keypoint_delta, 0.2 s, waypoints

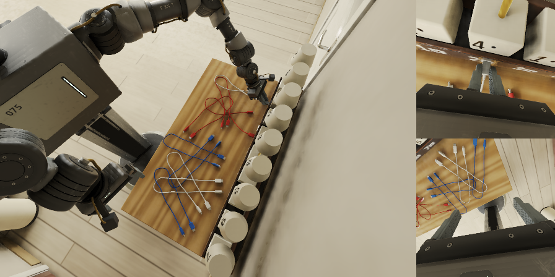R -255 517 39, 0 100 0, -67 0 -74, 110. L 254 841 509, 54 80 -27, -45 0 -89, 16. Camera 1728, -4 94 34, 100 4 0

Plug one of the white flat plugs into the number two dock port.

R503501499500500501499500501 L506501497510499514495499486
